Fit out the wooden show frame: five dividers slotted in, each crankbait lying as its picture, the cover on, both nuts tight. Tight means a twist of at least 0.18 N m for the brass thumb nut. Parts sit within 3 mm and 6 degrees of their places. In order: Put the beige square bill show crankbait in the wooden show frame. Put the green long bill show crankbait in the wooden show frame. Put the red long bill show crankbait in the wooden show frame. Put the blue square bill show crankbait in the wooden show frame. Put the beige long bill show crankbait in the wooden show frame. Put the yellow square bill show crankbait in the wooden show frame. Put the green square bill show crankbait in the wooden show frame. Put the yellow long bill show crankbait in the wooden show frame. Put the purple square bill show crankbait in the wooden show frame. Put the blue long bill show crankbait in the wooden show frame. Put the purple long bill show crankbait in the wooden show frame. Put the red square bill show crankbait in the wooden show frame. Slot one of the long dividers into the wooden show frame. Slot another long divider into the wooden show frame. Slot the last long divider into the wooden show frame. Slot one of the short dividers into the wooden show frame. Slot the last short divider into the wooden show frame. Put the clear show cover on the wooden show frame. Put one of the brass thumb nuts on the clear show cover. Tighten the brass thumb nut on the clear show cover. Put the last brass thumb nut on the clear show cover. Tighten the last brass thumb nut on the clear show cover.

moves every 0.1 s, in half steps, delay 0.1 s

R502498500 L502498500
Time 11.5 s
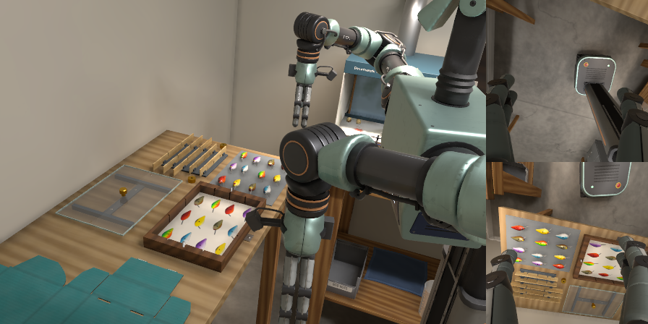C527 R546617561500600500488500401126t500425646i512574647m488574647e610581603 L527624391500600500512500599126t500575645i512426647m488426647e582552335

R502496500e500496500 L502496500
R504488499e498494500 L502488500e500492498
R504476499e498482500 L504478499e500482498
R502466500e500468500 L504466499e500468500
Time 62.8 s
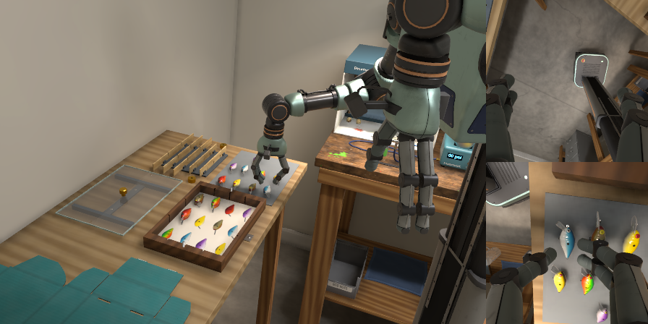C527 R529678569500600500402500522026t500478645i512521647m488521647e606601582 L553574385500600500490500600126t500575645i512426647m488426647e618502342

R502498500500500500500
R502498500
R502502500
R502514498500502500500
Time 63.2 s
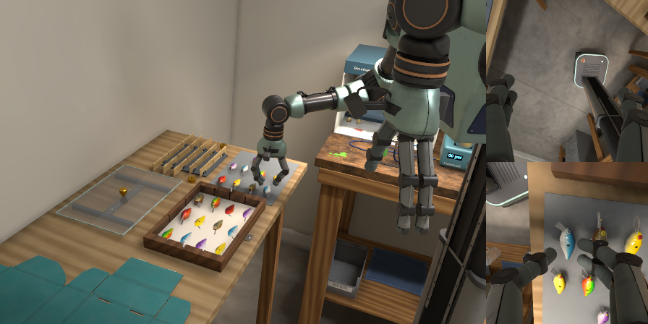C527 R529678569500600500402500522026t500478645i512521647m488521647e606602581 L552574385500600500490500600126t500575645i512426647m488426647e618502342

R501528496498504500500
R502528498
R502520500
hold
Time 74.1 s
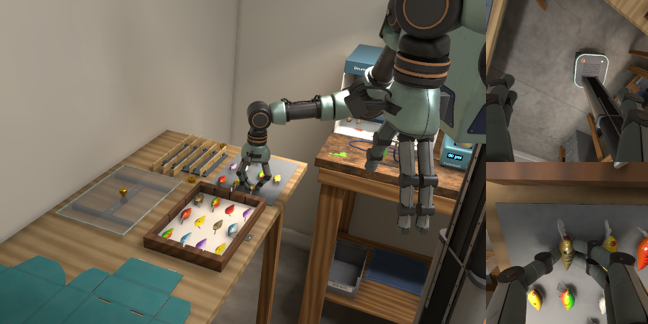C527 R518684571500600500405500531012t500485645i512514646m488514647e595608573 L553574385500600500490500600126t500575645i512426647m488426647e618502341

hold
Rt500513495
R502496500
R502480500
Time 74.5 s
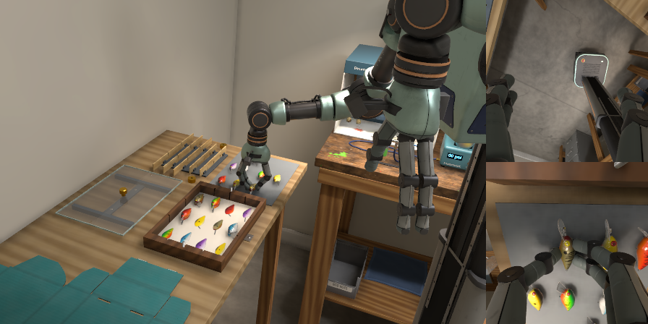C527 R518684571500600500405500531012t500485645i512514646m488514647e595608573 L552574385500600500490500600126t500575645i512426647m488426647e618502341

R500460498
R494444483
R484440465
R468458429
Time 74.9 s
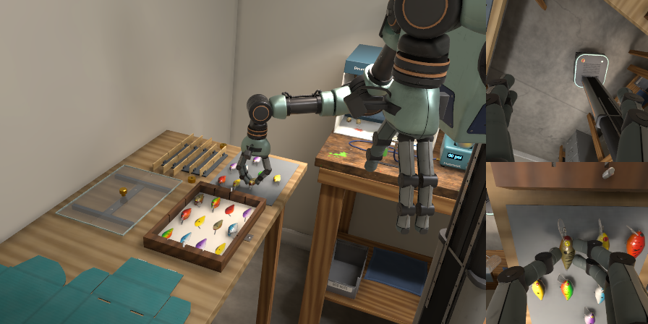C527 R517677569500600500405500531012t500485645i512514646m488514647e596606575 L552574385500600500490500600126t500575645i512426647m488426647e618502341

R454484402
R447496389
R446498385
R448498385
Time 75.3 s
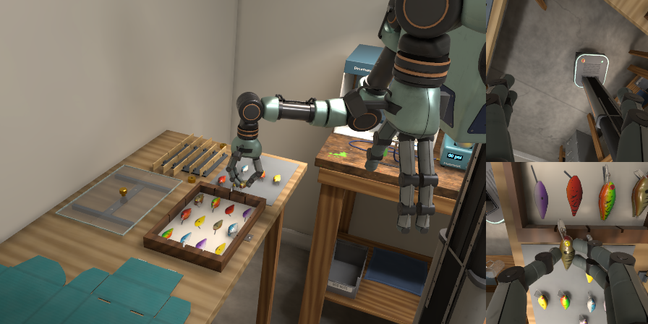C527 R508672551500600500405500531012t500485645i512514646m488514647e587614558 L552574385500600500490500600126t500575645i512426647m488426647e618502342

R450498392500498500500
R453502400
R460508413
R473518444
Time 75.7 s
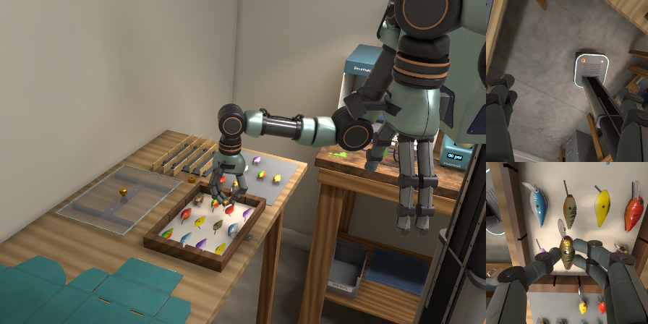C527 R497672526500600500405500530012t500485645i512514646m488514647e576616534 L552574384500600500490500600126t500575645i512426647m488426647e618502341

R489526476
R499520494
hold
hold
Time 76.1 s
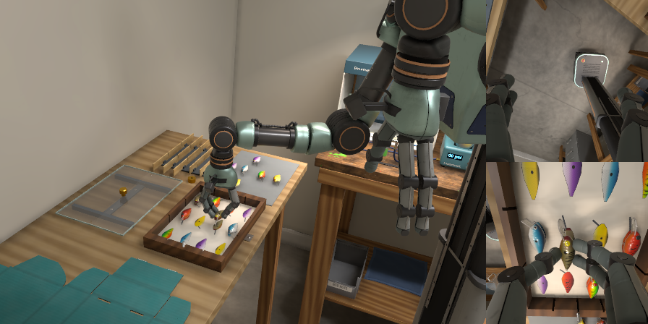C527 R493677518500600500405500530012t500485645i512514646m488514647e573615527 L552574384500600500490500600126t500575645i512426647m488426647e618502341

hold
R501510504
R501522504
R501526504500498500500
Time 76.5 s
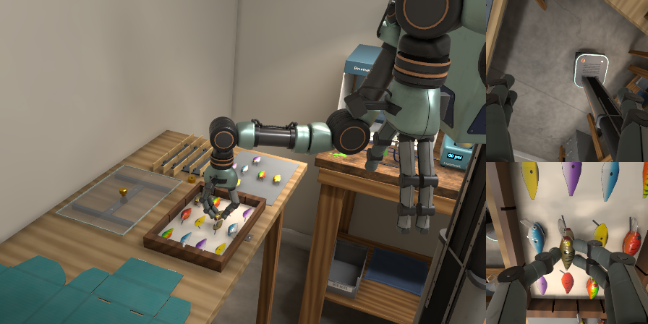C527 R493678518500600500405500530012t500485645i512514646m488514647e573615527 L553574384500600500490500600126t500575645i512426647m488426647e618502341

R503524503
R502516502
R502508502t500510496i500492497m500492497
Rt500503499i500497499m500497499
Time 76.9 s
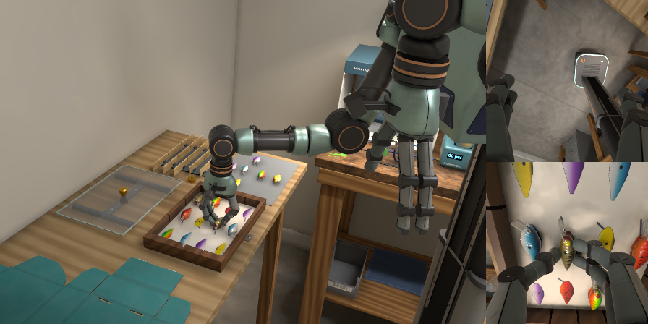C527 R493683518500600500404500529012t500485645i512514646m488514647e572615527 L552574384500600500490500600126t500575645i512426647m488426647e618502341

Rt500499500i500501500m500501500
Rt500498500i500502500m500502500
Rt500497500i500503500m500503500
hold
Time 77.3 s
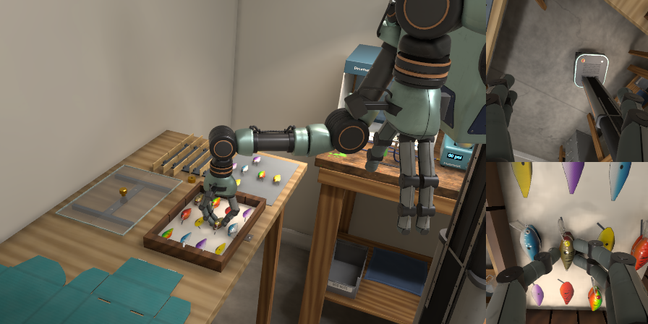C527 R493683518500600500404500529015t500483646i512516647m488515647e572615527 L553574384500600500490500600126t500575645i512426647m488426647e618502341

Rm500502500
hold
R502496502m500501500
R502482502
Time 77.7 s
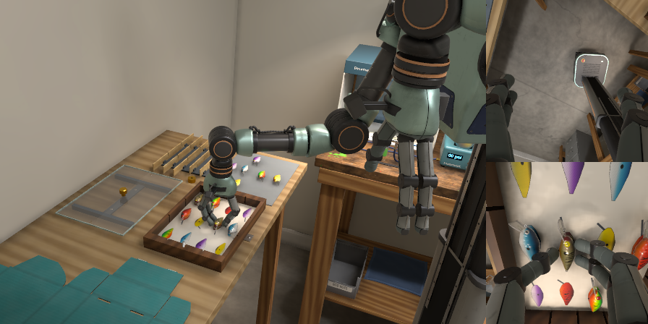C527 R493683518500600500404500529019t500481646i512518647m488517647e572615527 L552574384500600500490500600126t500575645i512426647m488426647e618502341

R502466502
R502456502
R500456502
R500472502
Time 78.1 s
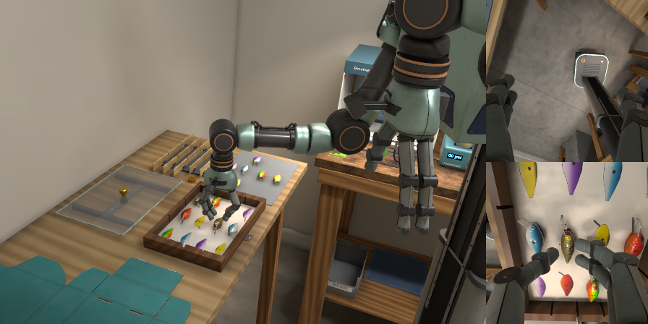C527 R493677518500600500404500529020t500481646i512518647m488518647e573615527 L552574384500600500490500600126t500575645i512426647m488426647e618502341

R500488502
hold
hold
hold
R506492507500494500500t500497500i500503500m500503500
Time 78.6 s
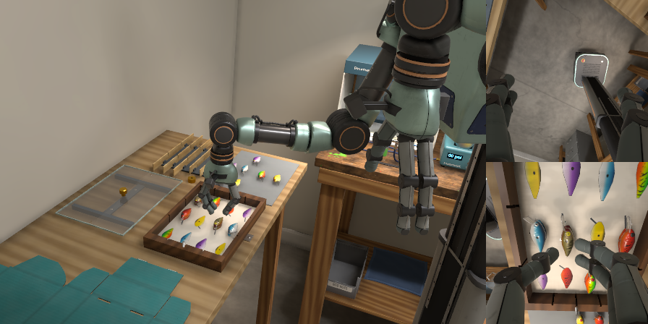C527 R493674518500600500404500529020t500481646i512518647m488518647e573615527 L552574384500600500490500600126t500575645i512426647m488426647e618502341

R512484516500482500500
R521488528498464500500
R530496543498448500500
R540500559500430500500
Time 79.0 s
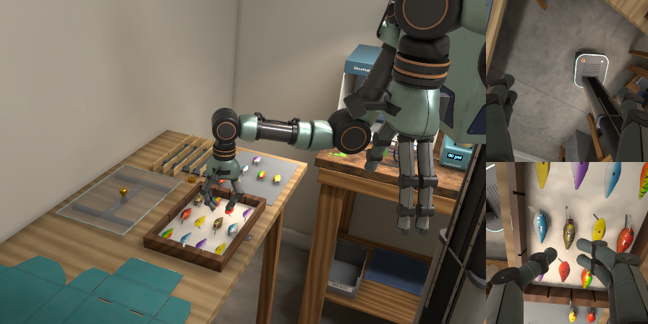C527 R495672521500600500401500515025t500478646i512520647m488520647e575616530 L552574384500600500490500600126t500575645i512426647m488426647e618502341

R546498568500416500500
R551498575500404500500
R554500576500400500500
R554500576500402500500
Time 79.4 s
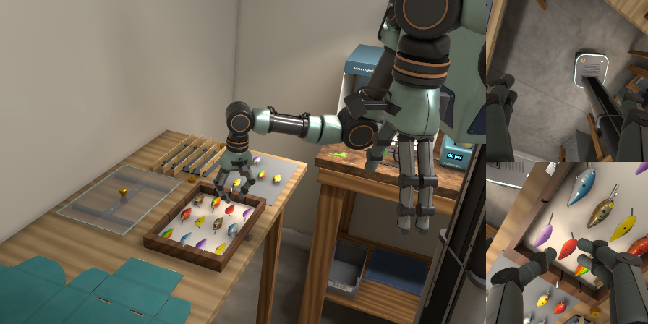C527 R504672535500600500410500457025t500478646i512521647m488521647e584617543 L552574384500600500490500600126t500575645i512426647m488426647e618502341

R552498577500402500500
R552498577500402500500
R551500575500404500500
R554500578500400500500
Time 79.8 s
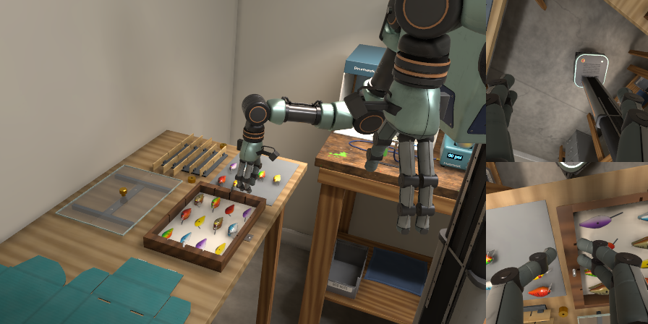C527 R515672552499600500462500408026t500478646i512521647m488521647e594613562 L553574385500600500490500600126t500575645i512426647m488426647e618502341

R554498576500400500500
R553498574500402500500
R551498575500404500500
R549498573500406500500
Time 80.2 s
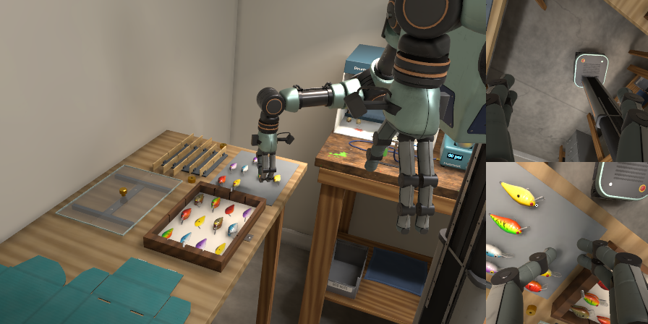C527 R526672569500600500534500406026t500478646i512521647m488521647e603600583 L553574385500600500490500600126t500575645i512426647m488426647e618502341

R548500567500410500500
R541504556498424500500
R532510544498442500500
R518524527500466500500
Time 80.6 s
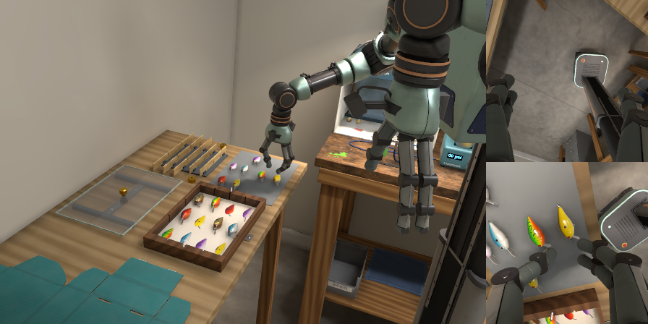C527 R535672583500600499585500447026t500478646i512521647m488521647e606581599 L552574385500600500490500600126t500575645i512426647m488426647e618502342

R508534510502484500500
R504524501
hold
R502500500
